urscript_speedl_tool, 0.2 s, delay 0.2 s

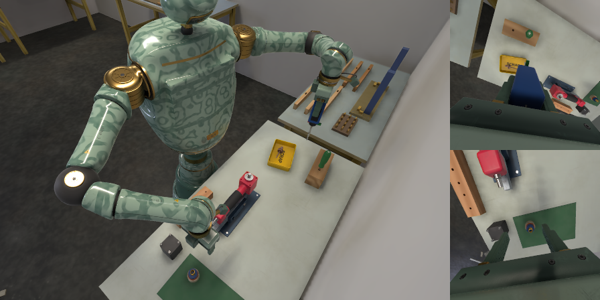R -59 779 281, -1 100 0, 79 1 -62, 68. L 363 575 714, 2 100 -1, -43 0 -90, 42. Base. Camera 968, 2 75 66, 100 -2 0

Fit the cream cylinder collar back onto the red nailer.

speedl(in_tool([-0.090, 0.012, 0.180, 0.00, 0.00, 0.00]), a=5) # right
rq_move(97) # right
speedl(in_tool([0.000, 0.000, 0.000, 0.00, 0.00, 0.00]), a=5) # left
rq_move(182) # left
set_base([0.000, 0.000, 0.00])
